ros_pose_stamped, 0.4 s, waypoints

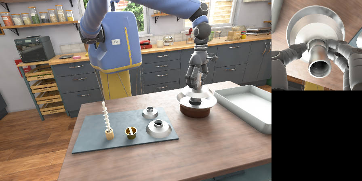R 824 130 952, 4 -3 -100, 10 -99 4, 45, tips 0 -34 176, 15 32 178, -15 33 178. Base. Camera 1309 -487 1275, -81 41 -42, 48 87 -8
pose: {position: {x: 0.8240, y: 0.1296, z: 0.9525}, orientation: {x: 0.998, y: 0.049, z: 0.019, w: 0.017}}
gripper: {position: 0.0446}
thumb: {thumb_x: 0.0000, thumb_y: -0.0343, thumb_z: 0.1760}
index: {index_x: 0.0152, index_y: 0.0324, index_z: 0.1779}
middle: {middle_x: -0.0152, middle_y: 0.0330, middle_z: 0.1780}
base: {forward: 0.0000, left: 0.0000, turn_left: 0.000}

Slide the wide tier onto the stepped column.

pose: {position: {x: 0.8245, y: 0.1298, z: 0.9430}, orientation: {x: 0.998, y: 0.049, z: 0.020, w: 0.017}}
gripper: {position: 0.0299}
thumb: {thumb_x: 0.0000, thumb_y: -0.0148, thumb_z: 0.1701}
index: {index_x: 0.0152, index_y: 0.0175, index_z: 0.1739}
middle: {middle_x: -0.0152, middle_y: 0.0182, middle_z: 0.1744}
base: {forward: 0.0000, left: -0.0001, turn_left: 0.000}
